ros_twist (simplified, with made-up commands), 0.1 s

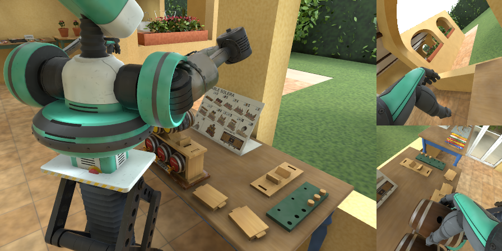R 367 -117 267, 42 6 -91, -53 -79 -29, 87, tips 15 -7 125, 21 94 125, 5 95 125, -12 95 121, -28 92 108. L 601 327 460, 42 14 -90, -90 -5 -43, 81, tips 15 1 125, 21 -95 126, 4 -95 126, -13 -95 122, -27 -95 107. Base. Camera -546 -429 712, 86 25 -44, 29 -96 2

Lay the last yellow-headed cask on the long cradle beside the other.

right_twist: {linear: {x: 0.001, y: -0.001, z: -0.029}, angular: {x: 0.00, y: 0.00, z: 0.00}}
right_gripper: {position: 0.072}
right_thumb: {thumb_x: 0.000, thumb_y: 0.000, thumb_z: 0.000}
right_index: {index_x: 0.000, index_y: 0.000, index_z: 0.000}
right_middle: {middle_x: 0.000, middle_y: 0.000, middle_z: 0.000}
right_ring: {ring_x: 0.000, ring_y: 0.000, ring_z: 0.000}
right_little: {little_x: 0.000, little_y: 0.000, little_z: 0.000}
left_twist: {linear: {x: 0.000, y: 0.000, z: 0.000}, angular: {x: 0.00, y: 0.00, z: 0.00}}
left_gripper: {position: 0.081}
left_thumb: {thumb_x: 0.000, thumb_y: 0.000, thumb_z: 0.000}
left_index: {index_x: 0.000, index_y: 0.000, index_z: 0.000}
left_middle: {middle_x: 0.000, middle_y: 0.000, middle_z: 0.000}
left_ring: {ring_x: 0.000, ring_y: 0.000, ring_z: 0.000}
left_little: {little_x: 0.000, little_y: 0.000, little_z: 0.000}
cmd_vel: {linear: {x: 0.000, y: 0.000}, angular: {z: 0.00}}
